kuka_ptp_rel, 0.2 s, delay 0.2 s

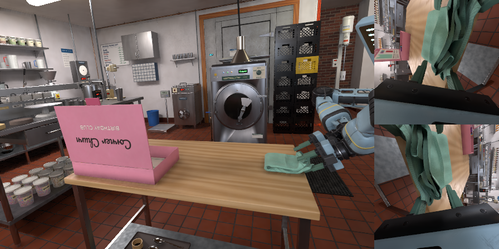R joints 130 24 -115 127 19 -86 25, 546 -65 36, 86 8 -50, 50 -1 87, 46. L joints 142 16 -127 125 25 -81 38, 548 55 39, 87 -8 -49, -49 0 -87, 46. Torso joints 259. Base. Camera 705 952 436, 34 -91 -24, -94 -34 -7

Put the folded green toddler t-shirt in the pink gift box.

R: PTP_REL {A1 -0.45, A2 -0.18, A3 -0.25, A4 0.08, A5 -0.52, A6 -0.32, A7 0.32}
R: GRIP(30.2)
L: PTP_REL {A1 -0.53, A2 -0.04, A3 -0.26, A4 0.21, A5 -0.58, A6 -0.41, A7 0.35}
L: GRIP(28.1)
